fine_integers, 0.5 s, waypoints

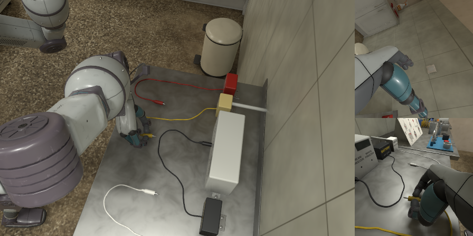R 714 -85 10, 45 -14 -88, -30 -95 0, 0, tips 24 42 133, 27 69 135, 9 55 86. L 688 302 387, 89 -43 17, -46 -87 19, 119, tips 21 13 152, 30 -130 154, 6 -130 154. Camera 729 -507 823, 10 51 -85, 99 -12 4
71363,-8467,988,29433,-4527,7357,0,2427,4216,13262,2746,6869,13486,891,5486,8648,68783,30175,38715,17413,-2291,19849,11900,2135,1349,15194,2995,-12956,15361,579,-13007,15449

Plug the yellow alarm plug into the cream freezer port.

76368,-12697,4804,29908,-6110,7467,56,2511,4515,13121,2825,6545,13353,893,5489,8155,68722,30185,38739,17413,-2293,19847,11900,2134,1348,15195,2994,-12955,15361,579,-13006,15449
